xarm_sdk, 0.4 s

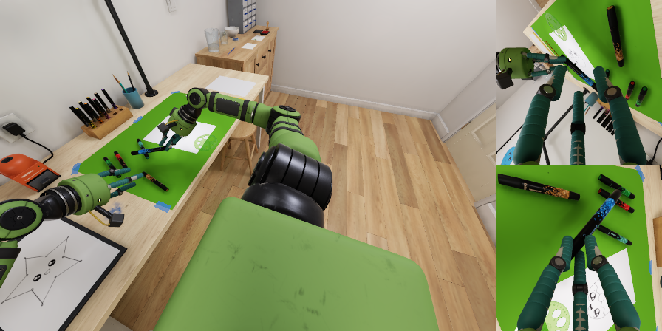R 532 -384 107, 55 46 -70, 65 29 71, 18. L 499 -208 146, 5 -81 -58, 8 58 -81, 40. Camera 77 -71 551, 22 -58 -78, -93 -36 0
right.set_servo_cartesian([531.9, -383.6, 107.0, 134.6, -8.0, 122.3])
right.set_gripper_position(152)
left.set_servo_cartesian([499.3, -207.9, 146.3, -125.7, 5.5, 179.9])
left.set_gripper_position(334)

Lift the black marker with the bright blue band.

right.set_servo_cartesian([489.9, -379.9, 118.4, 132.5, -10.6, 142.5])
right.set_gripper_position(3)
left.set_servo_cartesian([525.4, -242.0, 133.0, -110.1, 7.0, 181.7])
